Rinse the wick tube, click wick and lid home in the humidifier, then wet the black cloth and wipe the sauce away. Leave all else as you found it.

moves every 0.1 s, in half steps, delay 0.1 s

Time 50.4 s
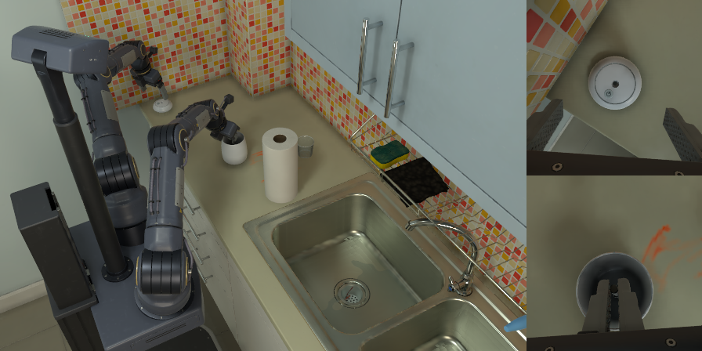C543 R465809636530584545583500444007e430731537 L386812712514597521583500444102e361734625

R499508497
R499512497
R499510497
R499506494
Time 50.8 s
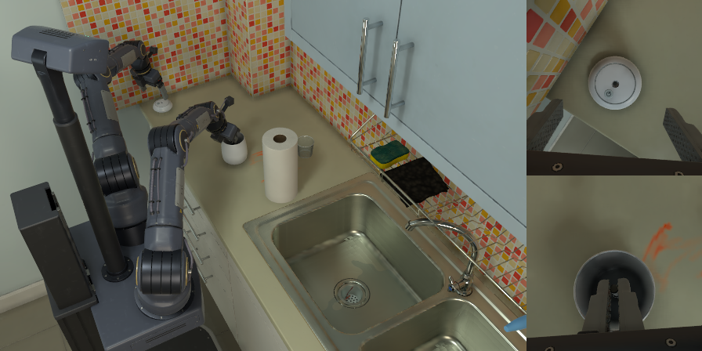C543 R465811636530584545583500444007e430732538 L386812712514597521583500444102e361734625

R499502494
hold
hold
L503506502508500495497
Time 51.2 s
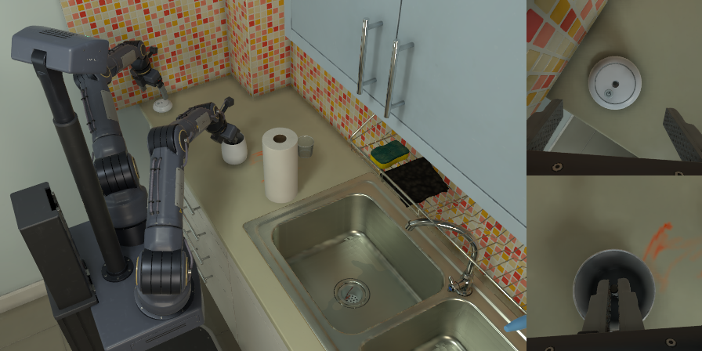C543 R465811636530584546583500444007e430732538 L386812712514597521583500444102e361734625

L506518509514500490500
L512536518526500481500
L517550525535500475500
L518550524534500477500
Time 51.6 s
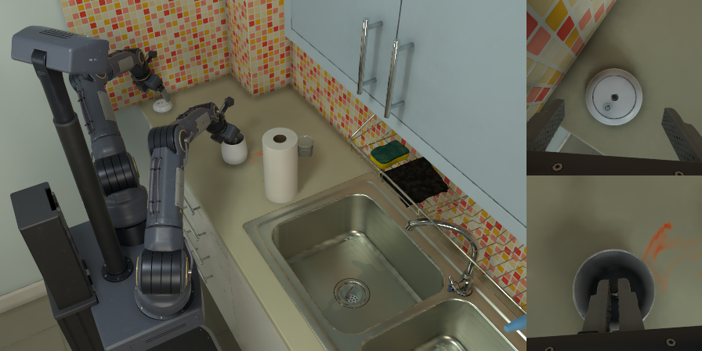C543 R465811636530584546583500444007e430732538 L388818715523591534583500444099e358735625

L513544516526500481500
L509538508517498489500
L502530501508498495500
L501520498
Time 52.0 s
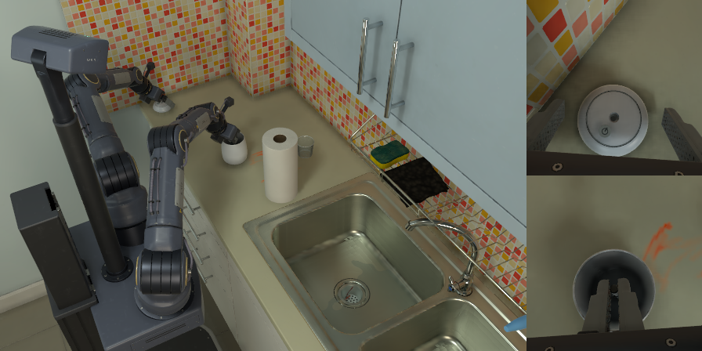C543 R465811636530584546583500444007e430732538 L390827719532582548583500445099e351741624

R499502497498500499510 L498514496500500500473
R499502497498500499507 L498504499
hold
R499500497
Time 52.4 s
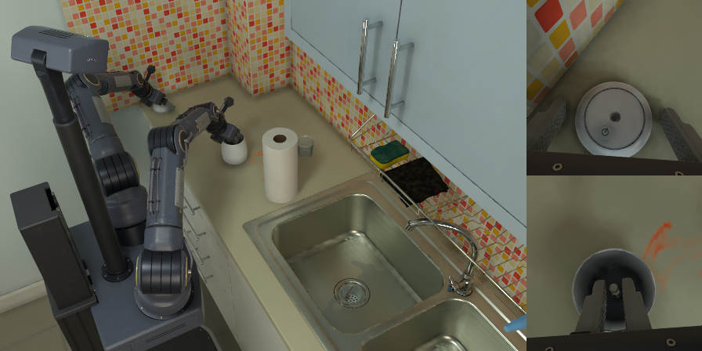C543 R465812636530584545583500444017e430733538 L390830719532582548583500445089e351743625

hold
hold
hold
L499496497501500498494
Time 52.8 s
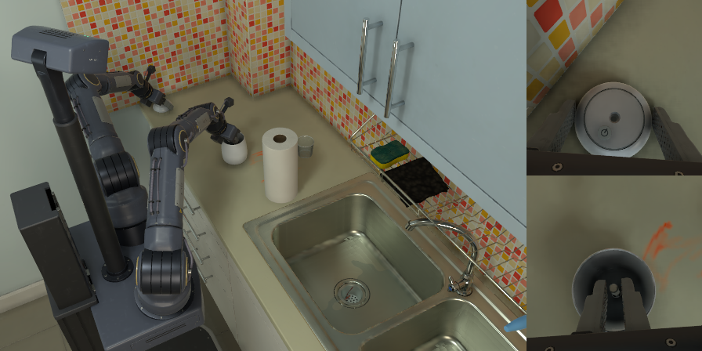C543 R465812636530584545583500444014e430733538 L390830719532582548583500445077e351743625

hold
hold
L501498496
hold
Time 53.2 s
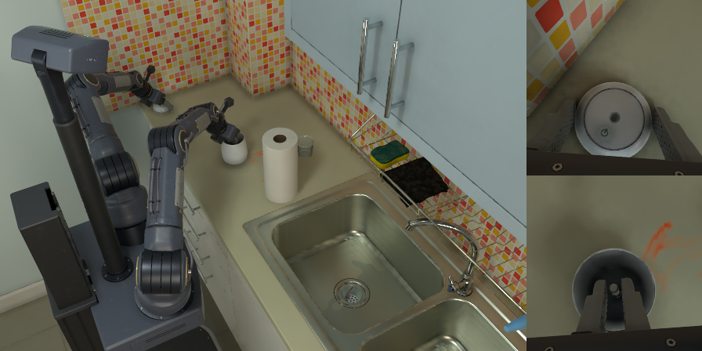C543 R465812636530584545583500444014e430733538 L390830719532582548583499445077e350743625

hold
hold
R499486497 L499484497
R499472494 L501468496
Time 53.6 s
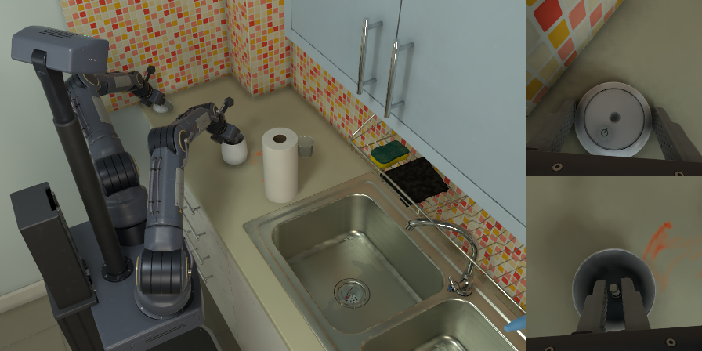C543 R465812636530584545583500444014e430733538 L390830719532582548583499445077e350743625

R502454482 L514454483500502500500
R507446467500502500500 L531448463499506502500
R518448435500504500500 L555452438499508502500
R528456406500504500500 L571460420500510500500e516436472
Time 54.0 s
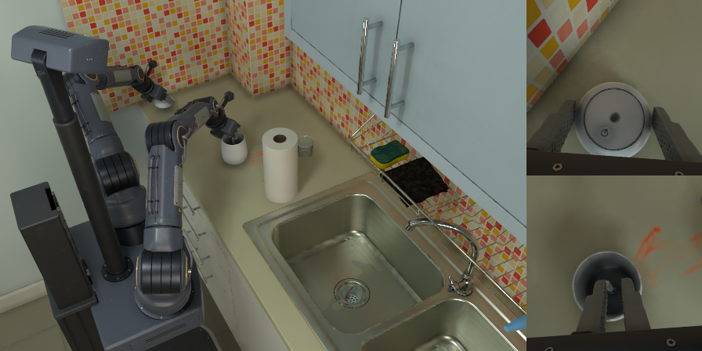C543 R466803631531584545583500444014e430727535 L395821714533582547582500443077e351736622

R532462389500504500500 L578466410500510500500e521438471
R532464385500506500500 L581468409499512502500e529440471
R533464383501506498500 L583468409499512502500
R533466383501506498500 L581468409500512500500
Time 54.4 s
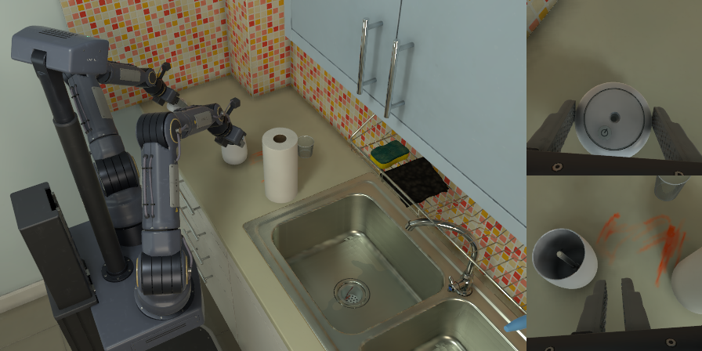C543 R472795609532584544581500441014e430709521 L411814696536582544577501437077e356722616

R532466385500506500500 L579466408498510499500
R534464386500506500500 L581466409498510499500
R540464388498506499500 L582468410500512500500
R545466391498506499500 L581468409500512500500
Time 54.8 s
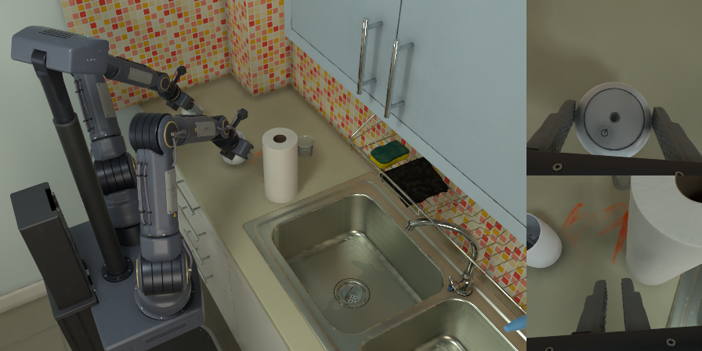C543 R479788585534583544578501438014e431696503 L428808677539582541573500431077e365709608

R552466395500506500500 L581466409500512500500
R558466400500506500500e522476419 L579466411500512500500
R568464403e525482421 L582468410500512500500
R573464407500504500500e530486421 L581468409500510500500
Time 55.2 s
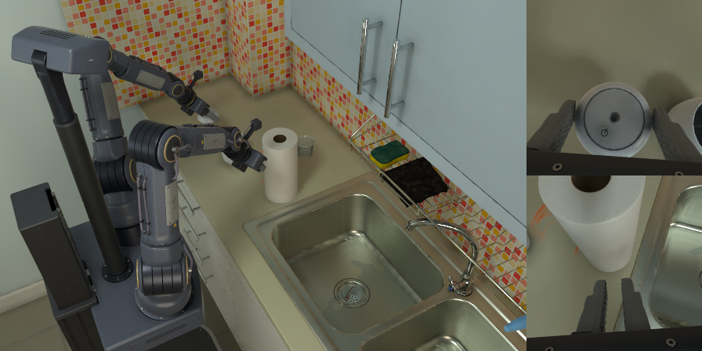C543 R490781564536583543576500435014e435689485 L445801659542582538566500425077e375701600

R579464408501506498500e535490425 L581466409500510500500
R580468414501506498500 L576468413500510500500
R583466413501506498500 L563474429500510500500
R585466414501506498500 L544482450
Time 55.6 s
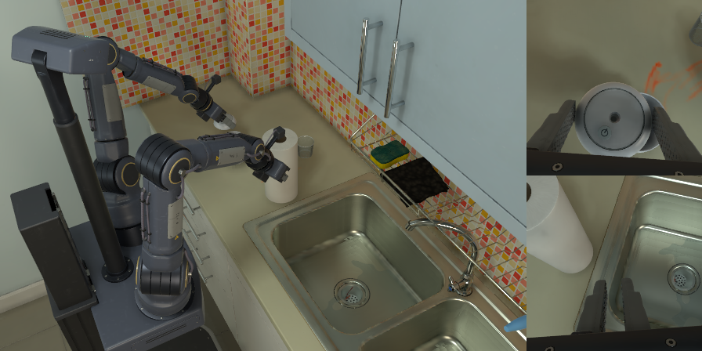C543 R507774546538583542574501433014e442687469 L461795641545582535561501420077e381696594

R582466415498506499500 L523490472
R585464414498506499500 L509496487499502497500
R581466416501506498500
R572470425
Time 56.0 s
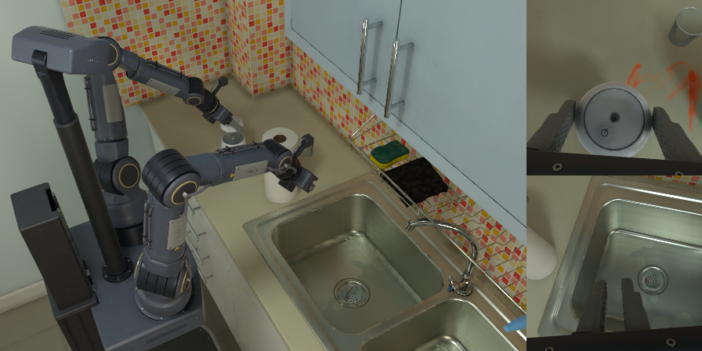C543 R525767528540582540571500430014e447688457 L466793636546582534559500419077e383695592

R555476441501504498500
R535484461
R515492481
hold
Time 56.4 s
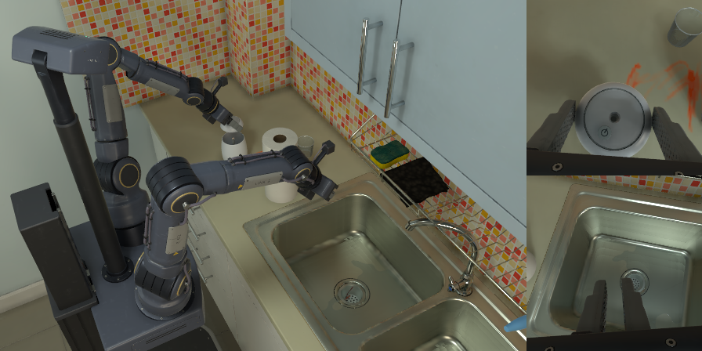C543 R535763517541582540570500428014e449689452 L466793636546582534559500419077e383696592

hold
R498500499
hold
L497498501
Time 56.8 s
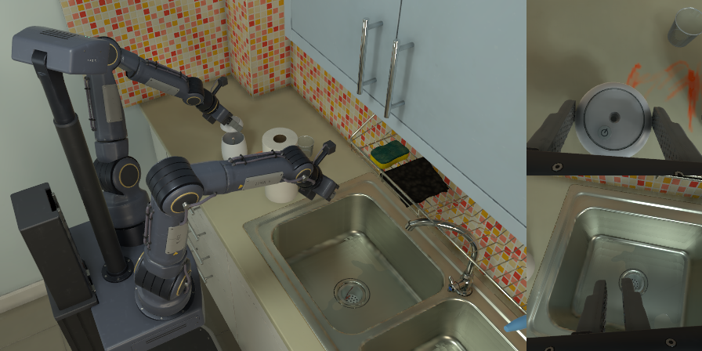C543 R535763517541582540570500428014e449689452 L466793636546582534559500419077e383696592

R500500500
hold
L498498499502500501500
hold
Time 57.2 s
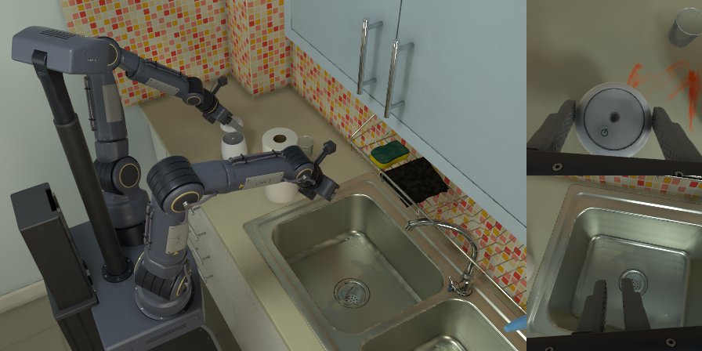C543 R535763518541582540570500428014e450689453 L465793637546582534559500419077e383696592

R497498498
L498504499
L499514497
L499530497
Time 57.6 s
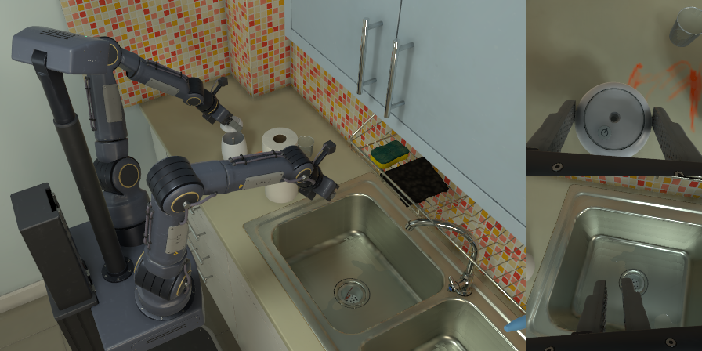C543 R535763518541582540570500428014e450689453 L465794637546582534559501419077e383696592

L499544497e525512521
L497546498498498499500
L497534498
L499522497500500500500
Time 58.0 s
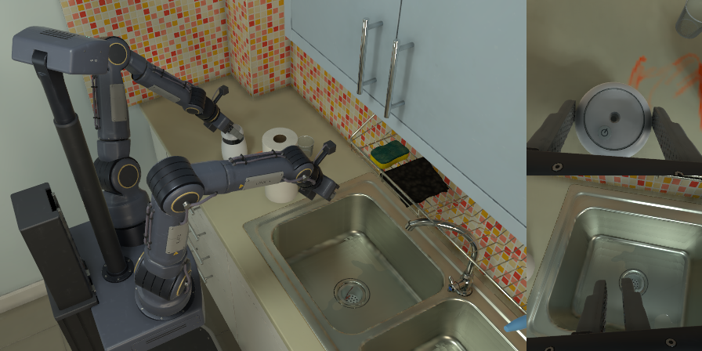C543 R535763518541582540570500428014e450689453 L465803637546582534559500420077e388698596

L499520497
L499514497
L498510496
L497504498
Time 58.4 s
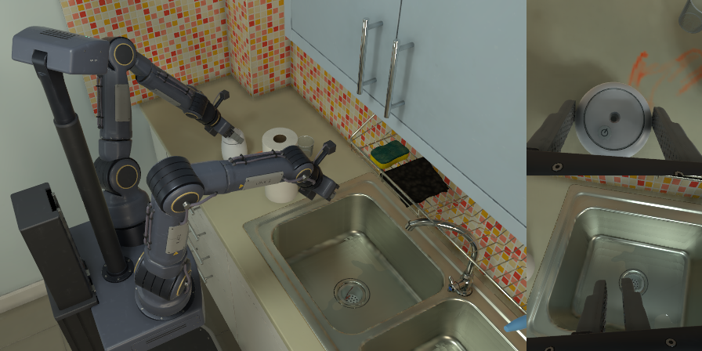C543 R535763518541582540570500428014e449689453 L466807636546582534559500420077e392699597

L498502499
hold
hold
hold
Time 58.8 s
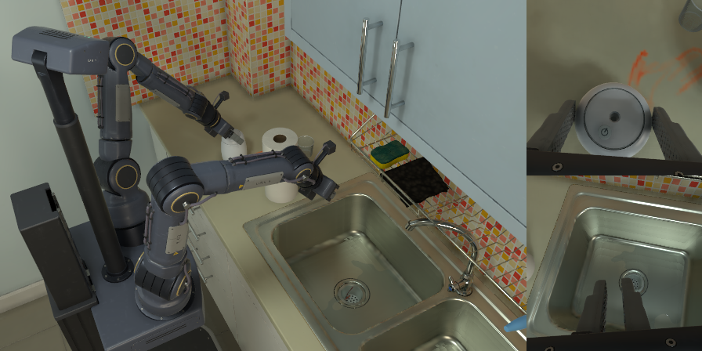C543 R535763518541582540570500428014e450689453 L466807636546582534559500419077e392699597

L498498499500500500511
hold
hold
hold
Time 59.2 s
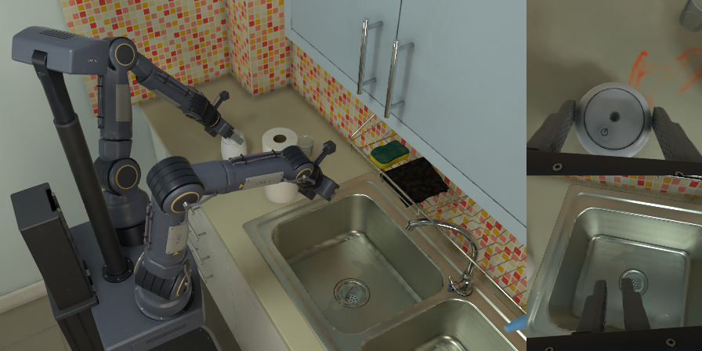C543 R535763518541582540570500428014e450689453 L465807636546582534559500419082e392699597

hold
hold
L500496500
L500490500
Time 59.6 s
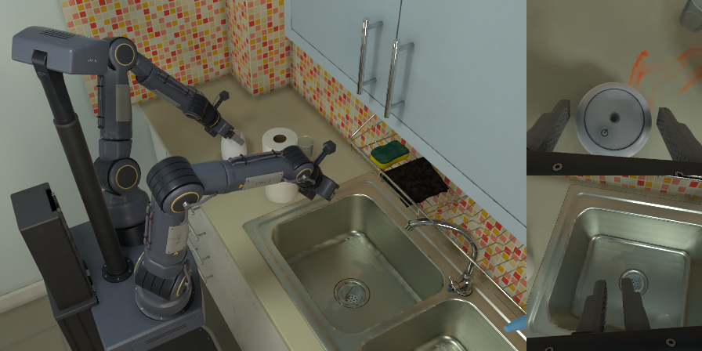C543 R535763518541582540570500428014e450689453 L465807636546582534559500419088e392699597

L503480499
L503470499
L502470501
L503474499
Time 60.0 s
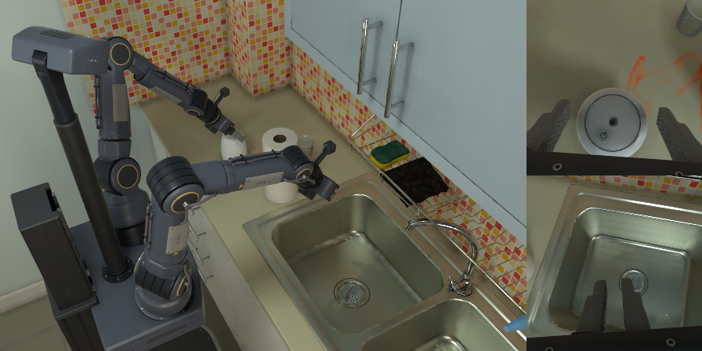C543 R535763518541582540570500428014e449689453 L466803637546582534559500419088e390698597

L501484498
hold
hold
hold
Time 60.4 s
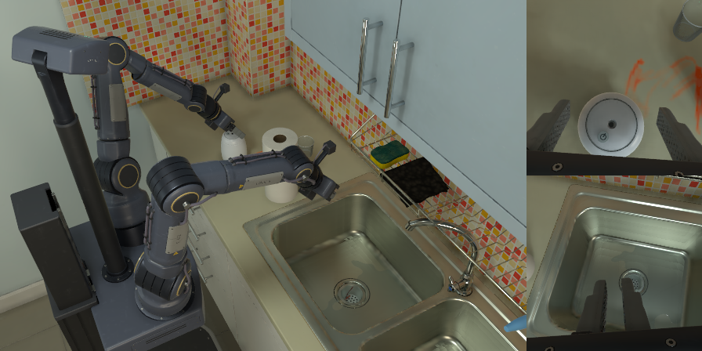C543 R535763518541582540570500428014e450689453 L467800637546582534559500420088e387698596

L499498497500500500460
L499498497500500500460
L498498499500500500460
hold
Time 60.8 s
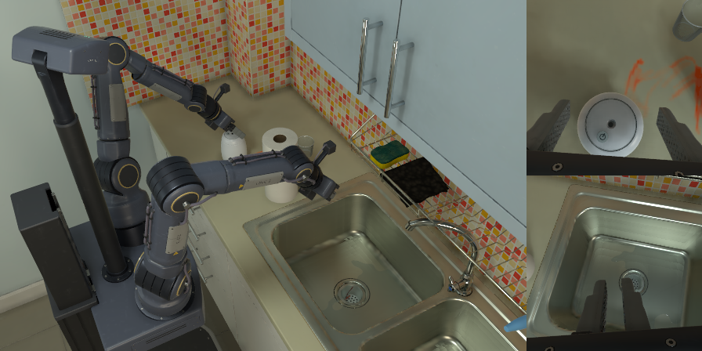C543 R535763518541582540570500428014e449689453 L467800637546582534559500420083e387698596

L498498499500500500460
L499498497501500498460
L498498499501500498460
L498500499500500500460
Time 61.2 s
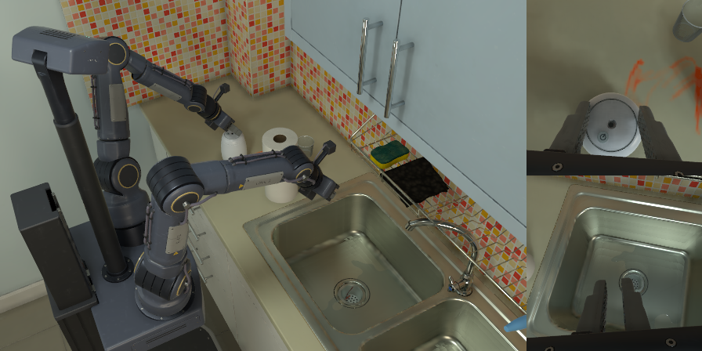C543 R535763518541582540570500428014e450689453 L467800637546582534559500419044e387698596

L498498499500500500463
hold
hold
hold
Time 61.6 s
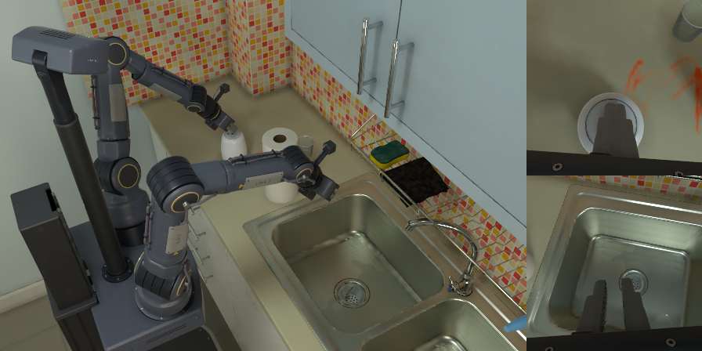C543 R535763518541582540570500428014e450689453 L467800637546582534559500419000e387698596

L498502499
L498508499
L498514499
L499516497
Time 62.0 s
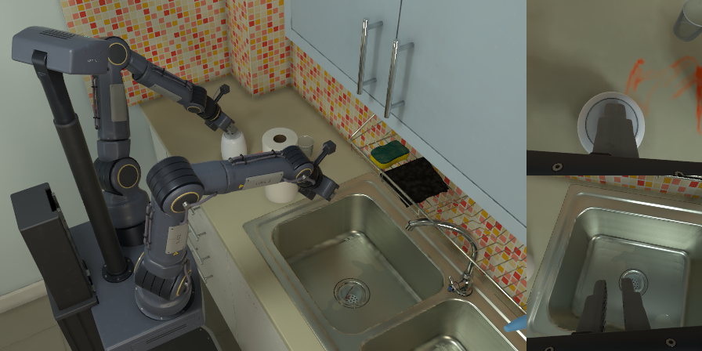C543 R535763518541582540570500428014e450689453 L467802637546582534559500419000e388698596

L499516497
L498520499
L498522499
L498524499
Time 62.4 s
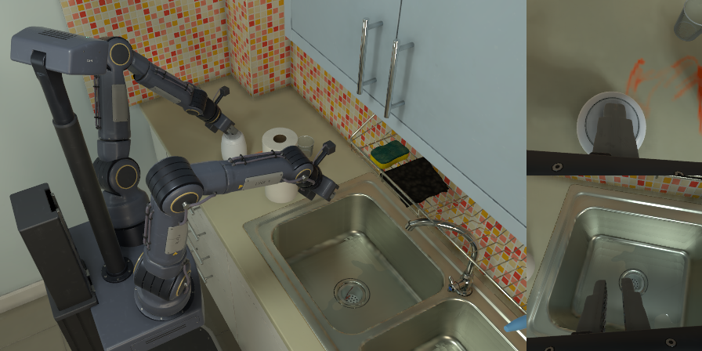C543 R535763517541582540570500428014e450689453 L467803637547581535559500419000e390698596

hold
hold
hold
hold
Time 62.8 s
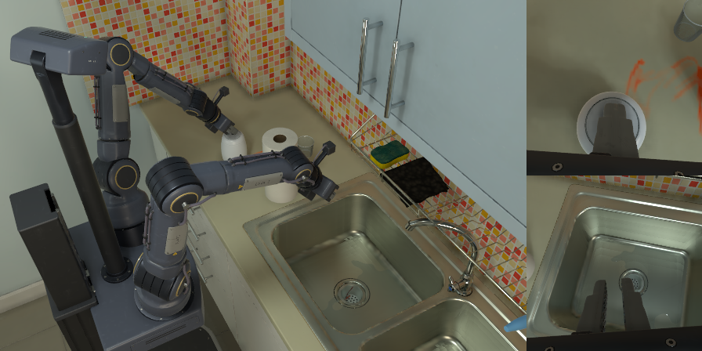C543 R535763517541582540570500428014e450689453 L467803637547581535559500419000e390698596

R519498486499500502540 L498512499
R535498472499498502540 L498496499
R529498478500498500540 L501466498
R508498491500500500540 L504432493500502500540
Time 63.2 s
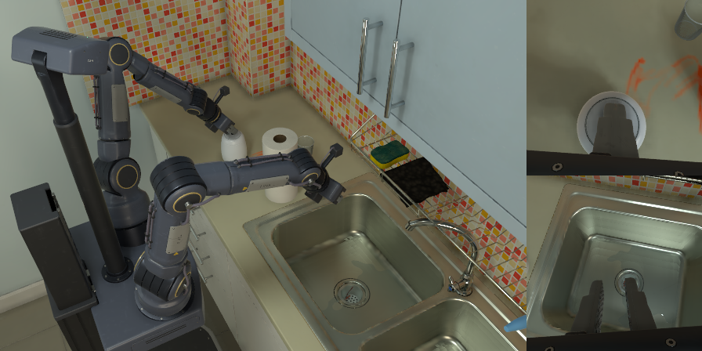C543 R540763514540582540570500429028e451689453 L467802637546582534559500420000e389698596

R496496495498500499534 L515414477500502500540
L529414459500502500540
L550418442501504498540
R500500500 L560424429502504497540
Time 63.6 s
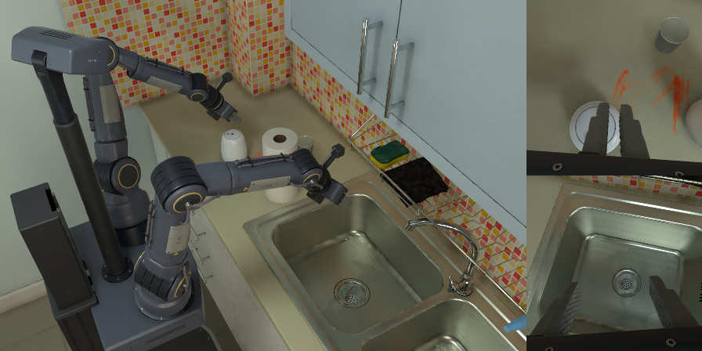C543 R540763513540582540570500429070e451689453 L471785631547582534558500419017e382695591

L565426426502504497540
L565426426501504498531
L564426427501504498500
L565428426501504498500
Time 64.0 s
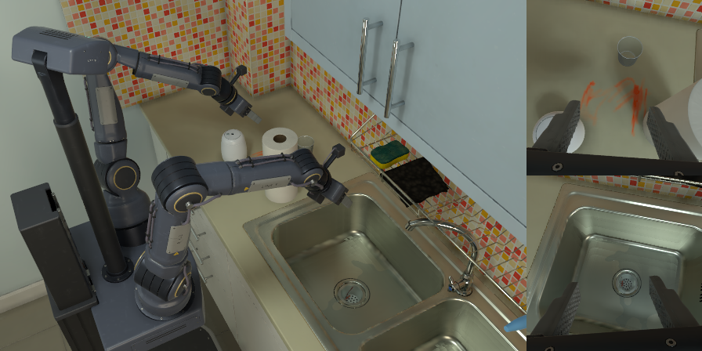C543 R540763513541582540570500429070e452689453 L485770616549581533556500417070e383693588

L564426424502504497500
L564426424502504497500
L565426426502506497500
L565428426
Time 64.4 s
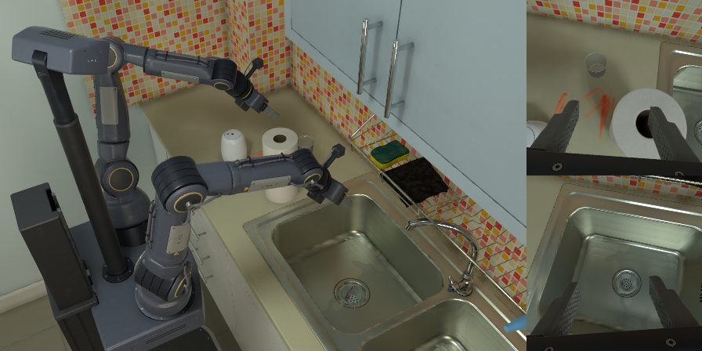C543 R540763513541582540570500429070e452689453 L499754600551579533553500415070e390694588

L561430428499504497500
L556434432501504496500e560512496
L543448449502504497500
L525468469
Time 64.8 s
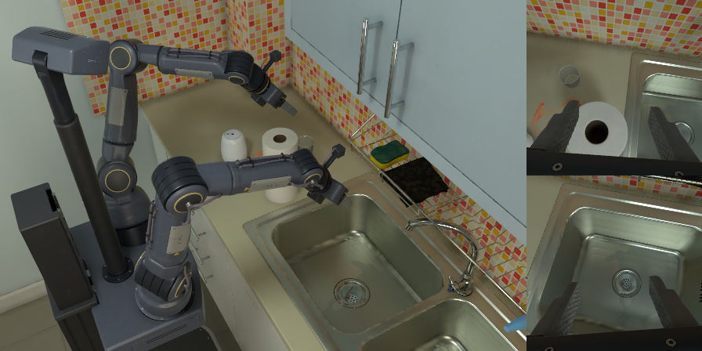C543 R540763513541582540570500429070e451689453 L511741586554578531551500414070e403695587

L512484486
hold
L498498499
hold
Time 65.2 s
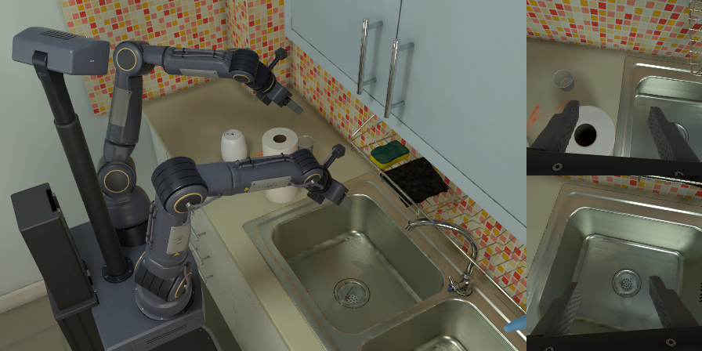C543 R540763513541582540570500429070e451689453 L514738583554578532550500414070e407696586

hold
hold
hold
R497498501 L496500502
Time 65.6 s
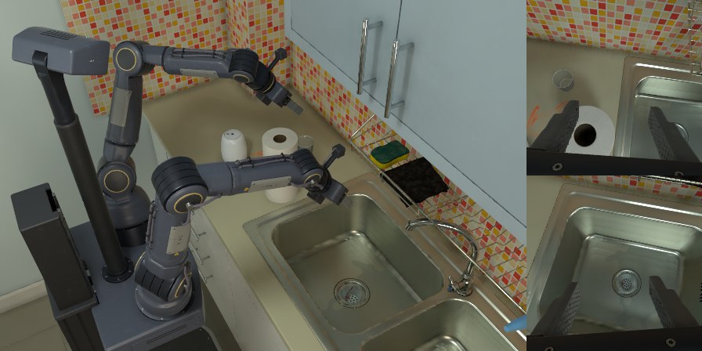C543 R540763513540582540570500429070e451689453 L514738583554578532550500414070e407696586

hold
L497498501
hold
hold
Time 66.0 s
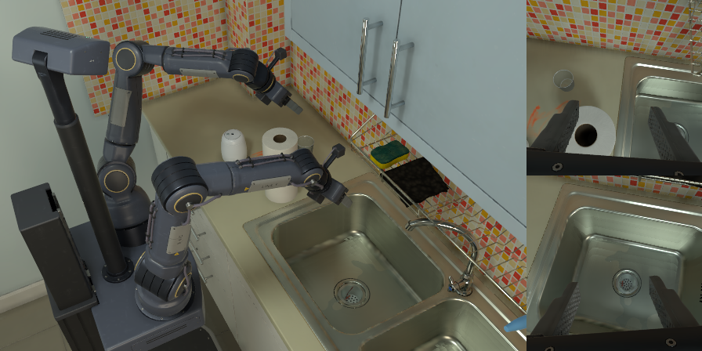C543 R540763514540582540570500429070e451689453 L514738584554578532550500414070e407696586

B500497500
B500489498
B500477495
B500465492
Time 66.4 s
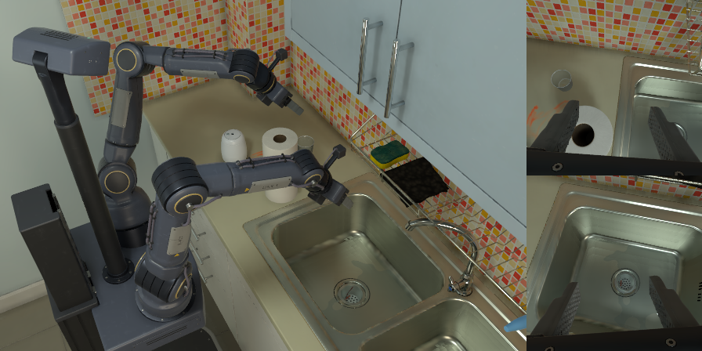C543 R541763511541582539570499428070e452689452 L515738581554578531550500413070e408696585

B500453490
B500445489
B499437488
B499435487
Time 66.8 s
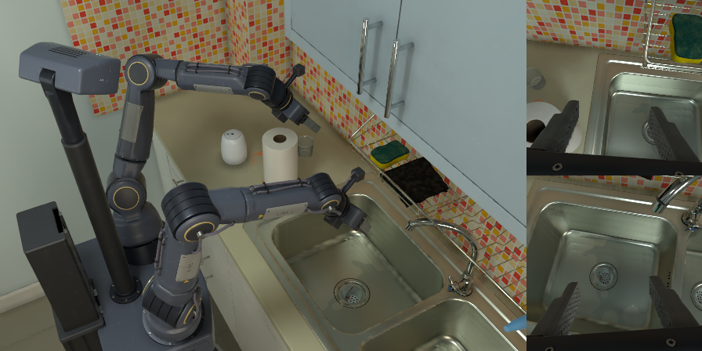C543 R550763488542582538568500426070e459689434 L527738559555578530547500412070e418696568

R496498499 B499432486
B500434486
B500437487
B500443488
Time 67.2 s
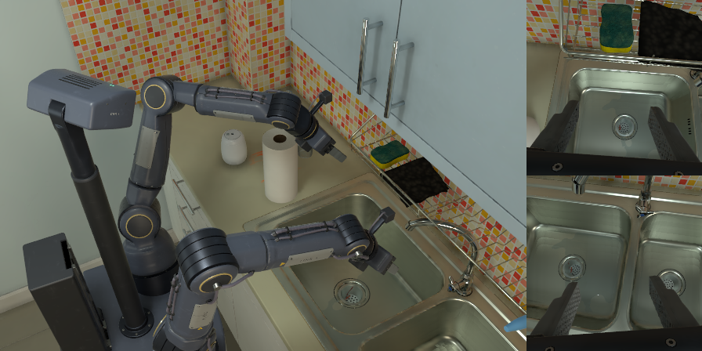C543 R561763456543582537565500424070e468689406 L541738528556578528544500410070e432696542

B500451489
B500460491
B500472494
B500485497
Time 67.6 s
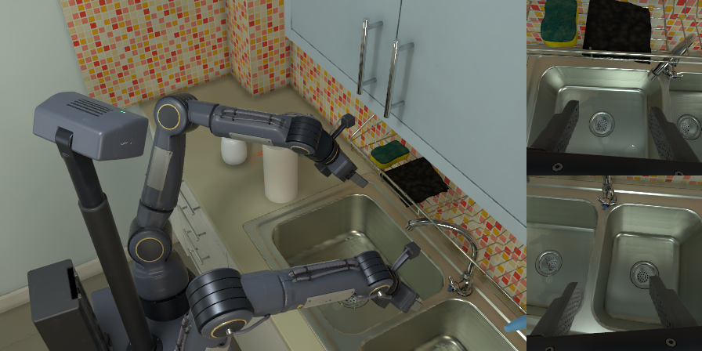C543 R569763434544582536563500422070e474689385 L550738506557578526541500409070e443696522

hold
hold
hold
hold
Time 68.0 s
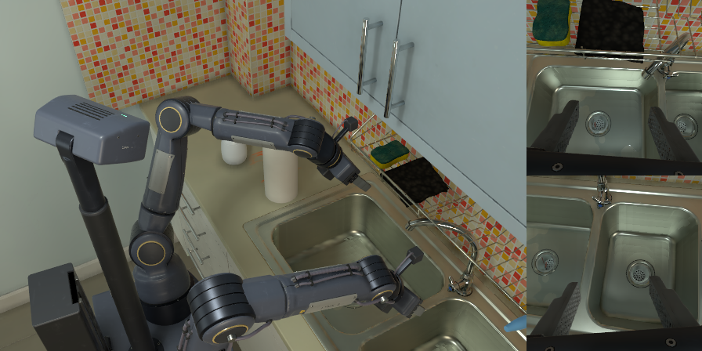C543 R569763432544582535562500422070e475689381 L551738505557578526541500409070e444696518

hold
hold
hold
R501508506498492496460 L512502508
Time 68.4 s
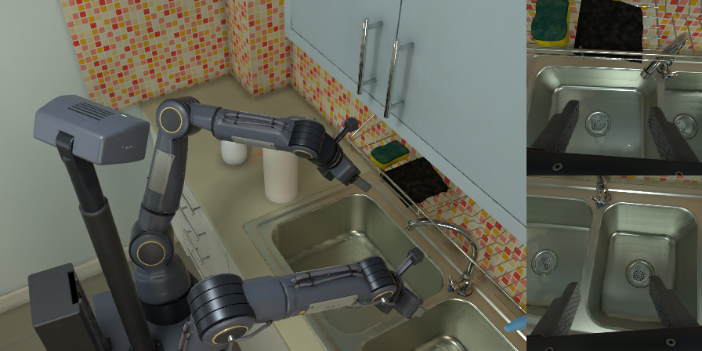C543 R569763432544582535562500422070e475689381 L551738504557578526541500409070e445696518

R506522509497480491460 L531508518501500498500
R515546517492462483460 L560520537502498497500
R520562525490448475500 L583526549503496495500
R524574530489440469470 L599530557503496492500
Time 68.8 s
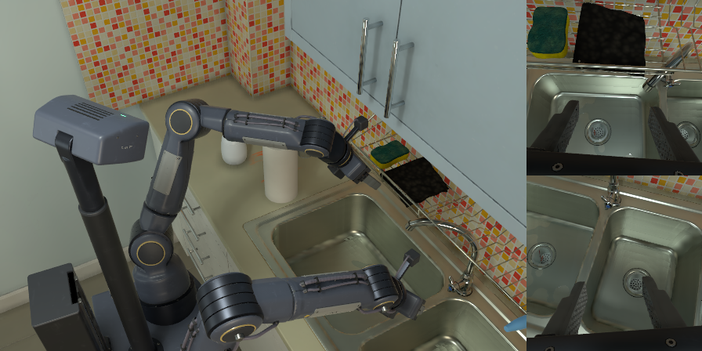C543 R572770435544580540576491435048e479690382 L560741509558577527542500409070e450698518

R527574532489440466500 L602530559503498492500
R534572536489442462500 L602530559503498492500
R541570539490442460500 L598532559504498493500
R554568542490446460500 L583542549502498497500
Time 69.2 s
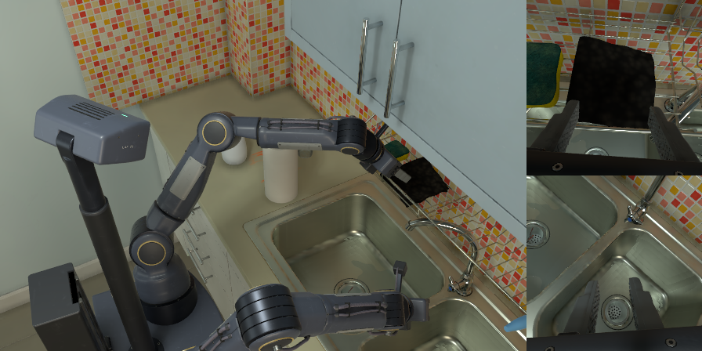C543 R578785442543573553590466473027e493697381 L582747521560574529544500410070e467708518

R564566549490448460500 L564554537499498502500
R572560554492454461500 L536560521497498505500e549556501
R580558557493456460500 L517556511497500505500
R587558561494458458500 L506544506498500503500
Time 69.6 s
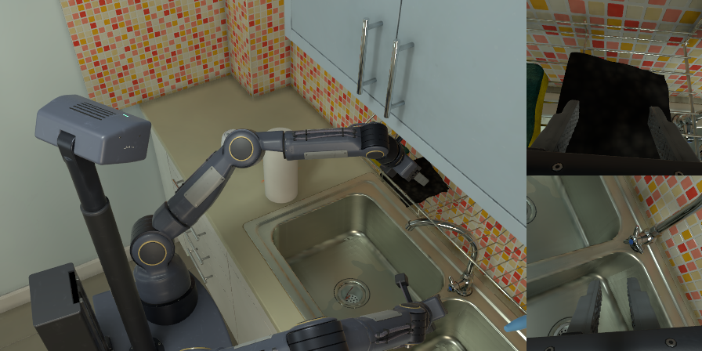C543 R593799452541566563581442508025e514713376 L594759528558576529545500411070e480721517

R589558561494460458500 L499530502
R587556561493462460500 L497518501
R579554559494468462500e555620548 L497510501
R563546553495476471500
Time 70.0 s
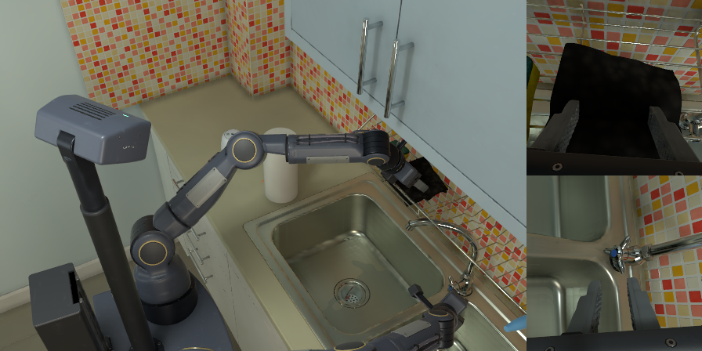C543 R611812464539558572556423531025e531739378 L595764528558576529545500411070e482723518

R550542552495484478500
R534532546497492486500
R520526542
R512516529
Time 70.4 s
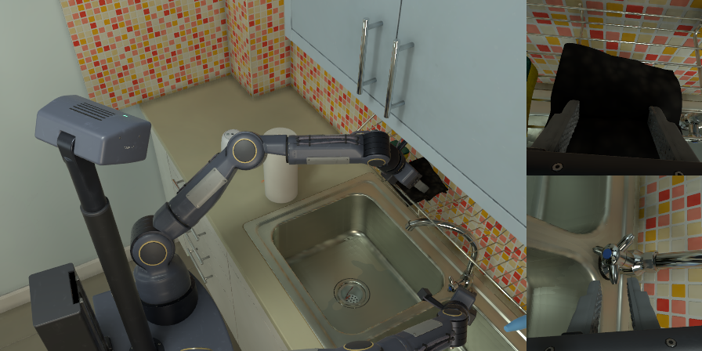C543 R621820473539554574542418537025e537757389 L595765528558576529545500410070e482723518

R506510520500500500474 L494504501499500502490
R502502511 L494504501499500502490
L496504502499500502490
hold
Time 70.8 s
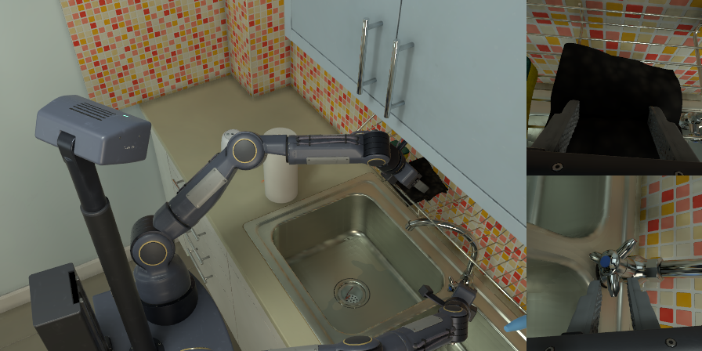C543 R623822477539554574542418537025e538761395 L595765528558576529544500410070e482723518

hold
hold
hold
hold
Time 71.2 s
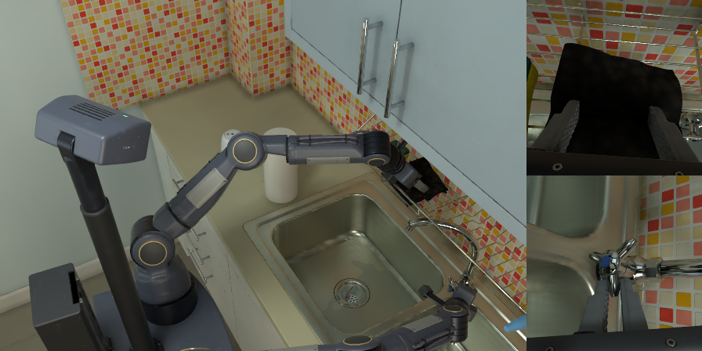C543 R623823477539554574542418538012e538761395 L595765528558576529544500410070e482724518

L496504502498500499490
L496502499500500500490
L496500499499500502490
L496500499499500502490
